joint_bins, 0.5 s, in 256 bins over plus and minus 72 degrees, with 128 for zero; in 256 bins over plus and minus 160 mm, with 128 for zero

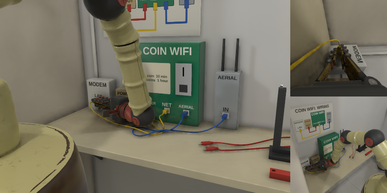R joints 12 51 47 61 107 83 -70, 736 124 51, 50 86 -2, 1 2 100, 12. Torso joints 234. Camera -228 -362 350, 93 27 -25, 27 -96 -3

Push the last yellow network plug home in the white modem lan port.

128 128 128 128 128 129 127 45 128
